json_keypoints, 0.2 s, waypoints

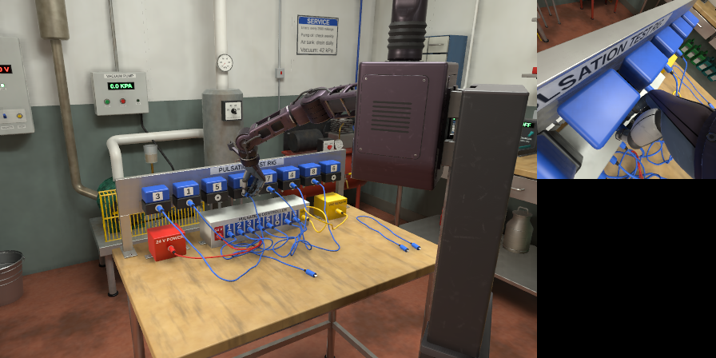R 598 -295 983, 26 29 -92, -34 -86 -37, 7, tips 12 28 104, 18 49 106, 0 47 106, -10 41 102, -23 41 92. Base. Camera -117 777 1414, 49 -83 -28, -86 -51 0
{"arm": {"points": [567.0, -329.8, 1093.8, 602.9, -282.8, 988.5, 593.6, -306.4, 978.3], "thumb": [11.7, 27.6, 104.3], "index": [18.2, 48.5, 106.2], "middle": [0.2, 46.5, 106.4], "ring": [-10.1, 41.1, 101.5], "little": [-23.1, 40.8, 91.6]}, "base": [0.0, 0.0, 0.000]}

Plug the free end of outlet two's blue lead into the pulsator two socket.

{"arm": {"points": [560.4, -326.9, 1092.3, 595.5, -282.9, 985.8, 588.7, -300.2, 978.3], "thumb": [18.4, 66.4, 82.3], "index": [15.5, 24.1, 93.9], "middle": [4.5, 32.5, 98.9], "ring": [-9.4, 37.1, 99.5], "little": [-23.1, 41.4, 91.6]}, "base": [0.3, -0.1, 0.000]}
